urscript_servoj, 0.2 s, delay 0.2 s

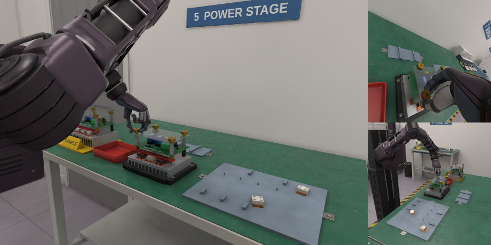R joints 127 -6 -123 103 100 -80 143, 441 45 125, 0 0 -100, 68 -73 0, 18, tips 11 23 105, 20 53 106, 5 53 105, -8 34 55, -18 33 50. Torso joints 565. Base. Camera -59 -476 324, 80 55 -24, 57 -82 2
servoj([2.2225, -0.1015, -2.1448, 1.8033, 1.7382, -1.4025, 2.5036])
rq_move(199)
set_thumb([0.011, 0.023, 0.105])
set_index([0.020, 0.053, 0.106])
set_middle([0.005, 0.053, 0.105])
set_ring([-0.008, 0.034, 0.055])
set_little([-0.018, 0.033, 0.050])
set_torso([0.565])
set_base([0.000, 0.000, 0.0000])

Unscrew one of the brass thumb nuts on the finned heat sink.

servoj([2.2235, -0.0171, -2.1240, 1.9342, 1.5509, -1.3099, 2.3567])
rq_move(254)
set_thumb([0.014, 0.037, 0.101])
set_index([0.019, 0.047, 0.104])
set_middle([0.005, 0.048, 0.103])
set_ring([-0.008, 0.034, 0.052])
set_little([-0.018, 0.033, 0.048])
set_base([0.000, 0.000, 0.0001])
